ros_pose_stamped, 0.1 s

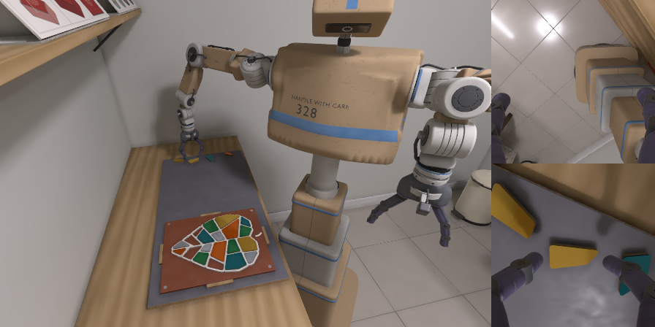R -6 -665 53, 0 0 -100, -88 48 0, 61, tips 0 -39 146, 0 39 146. L 324 260 285, 0 0 -100, 0 -100 0, 126, tips 0 75 146, 0 -74 147. Base. Camera 868 157 753, -72 -42 -55, -49 87 -3
right_pose: {position: {x: -0.0061, y: -0.6653, z: 0.0529}, orientation: {x: -0.509, y: 0.861, z: 0.001, w: 0.002}}
right_gripper: {position: 0.0611}
right_thumb: {thumb_x: 0.0000, thumb_y: -0.0391, thumb_z: 0.1459}
right_index: {index_x: 0.0000, index_y: 0.0386, index_z: 0.1463}
left_pose: {position: {x: 0.3239, y: 0.2600, z: 0.2845}, orientation: {x: 1.000, y: 0.001, z: -0.001, w: 0.000}}
left_gripper: {position: 0.1261}
left_thumb: {thumb_x: 0.0000, thumb_y: 0.0746, thumb_z: 0.1460}
left_index: {index_x: 0.0000, index_y: -0.0740, index_z: 0.1466}
base: {forward: 0.0000, left: 0.0000, turn_left: 0.000}

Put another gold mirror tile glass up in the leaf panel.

right_pose: {position: {x: -0.0064, y: -0.6671, z: 0.0510}, orientation: {x: -0.506, y: 0.863, z: 0.002, w: 0.002}}
right_gripper: {position: 0.0615}
right_thumb: {thumb_x: 0.0000, thumb_y: -0.0393, thumb_z: 0.1459}
right_index: {index_x: 0.0000, index_y: 0.0389, index_z: 0.1463}
left_pose: {position: {x: 0.3239, y: 0.2599, z: 0.2846}, orientation: {x: 1.000, y: 0.001, z: -0.001, w: 0.000}}
